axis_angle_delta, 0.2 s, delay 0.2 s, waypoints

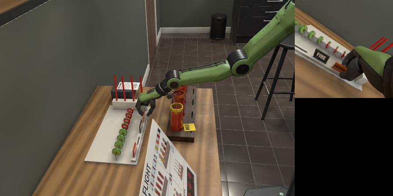R 689 -271 888, 16 0 -99, 95 -26 15, 13, tips 14 33 124, 21 60 124, 4 63 126, -10 40 66. Base. Camera 742 753 1644, -6 -84 -55, -99 10 -6

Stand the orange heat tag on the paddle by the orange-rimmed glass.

position: 0.0 0.0 0.0; gripper: 0.0; thumb: 0.1 1.1 -0.1; index: 0.0 -0.7 -0.2; middle: 0.0 -0.6 0.0; ring: 0.0 0.0 -0.1
base: 0.0 0.0 0.0
